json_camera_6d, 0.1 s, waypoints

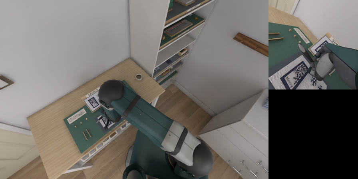R -243 203 921, -13 44 89, -80 -57 17, 0, tips 18 35 106, 19 55 108, 7 45 62. Base. Camera 971, 0 -50 -86
{"arm": {"position": [-0.243, 0.203, 0.921], "rotation": [-0.583, 0.692, -0.427, -0.803, -0.573, 0.168], "gripper": 0.000, "thumb": [0.018, 0.035, 0.106], "index": [0.019, 0.055, 0.108], "middle": [0.007, 0.045, 0.062]}, "base": [0.000, 0.000, 0.000]}

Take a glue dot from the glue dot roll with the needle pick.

{"arm": {"position": [-0.247, 0.210, 0.909], "rotation": [-0.678, 0.522, -0.517, -0.697, -0.679, 0.230], "gripper": 0.001, "thumb": [0.018, 0.040, 0.104], "index": [0.019, 0.049, 0.105], "middle": [0.007, 0.045, 0.063]}, "base": [0.000, 0.000, 0.000]}
